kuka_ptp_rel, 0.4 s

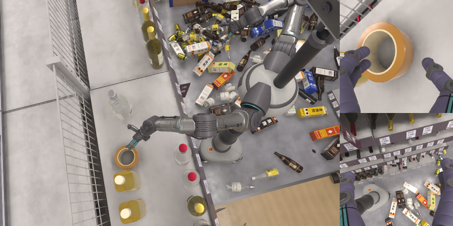R joints 160 68 38 139 90 51 -55, 310 -170 1538, 58 31 -75, 54 -84 8, 83, tips 0 -50 96, 8 49 97, -8 49 97. L joints 142 38 -10 76 -75 -31 114, 411 505 1496, 40 55 -73, 22 -83 -51, 53, tips 0 33 96, 8 -32 97, -8 -32 97. Torso joints 803. Camera 116 572 2560, 19 -24 -95, -86 -51 -4

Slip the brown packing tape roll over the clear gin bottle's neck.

R: PTP_REL {A1 0.11, A2 0.22, A3 -0.06, A4 0.05, A5 0.03, A6 0.12, A7 -0.15}
L: PTP_REL {A1 -7.88, A2 2.64, A3 2.16, A4 -6.68, A5 1.11, A6 3.00, A7 -2.15}
L: GRIP(42.1)
L: SET_thumb({thumb_x 0.0, thumb_y -5.7, thumb_z -0.2})
L: SET_index({index_x 0.0, index_y 6.3, index_z 0.0})
L: SET_middle({middle_x 0.0, middle_y 6.3, middle_z 0.0})
